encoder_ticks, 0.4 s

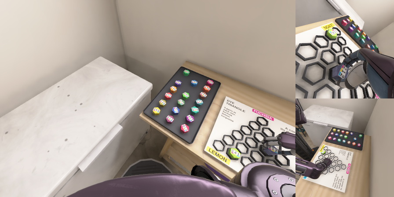R joints 70 117 -107 87 146 -60 -109, 173 -519 896, 0 0 -100, 65 76 0, 31, tips 13 17 104, 20 61 105, 5 61 105, -9 35 47, -18 35 43. Torso joints 674. Base. Camera 121 -9 1385, 57 -4 -82, -8 -100 0
2845,3383,826,3043,3714,1365,810,31,13,17,104,20,61,105,5,61,105,-9,35,47,-18,35,43,674,0,0,2048

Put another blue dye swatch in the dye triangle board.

2860,3368,791,3032,3722,1382,793,16,14,30,102,19,53,104,5,56,103,-9,35,48,-18,35,43,674,0,0,2048
